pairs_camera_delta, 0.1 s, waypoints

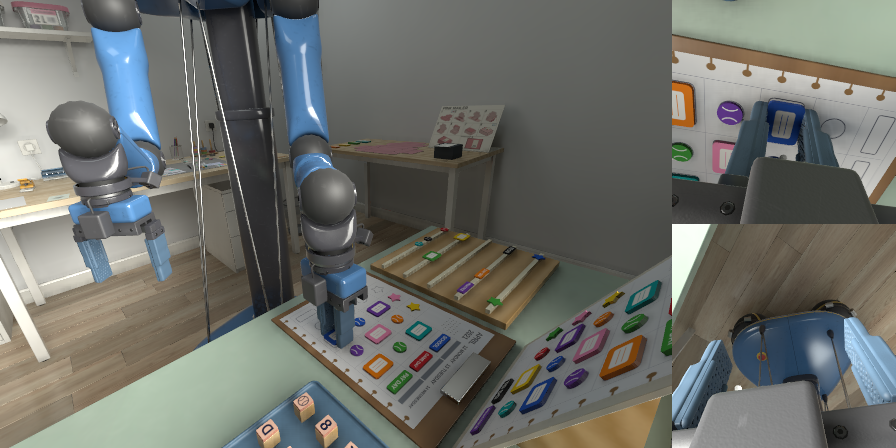R -332 78 518, 5 93 37, -100 3 6, 94. L 1 171 502, 6 93 37, -67 -23 70, 27. Base. Camera 362, -5 -93 -37

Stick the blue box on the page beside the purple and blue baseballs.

R: position x=+0 y=+0 z=-1 | L: position x=+0 y=-1 z=+0 rotation rx=+0.4 ry=-0.2 rz=-0.2 grip=+8 | base forward=+0 left=+0 turn_left=+0.0
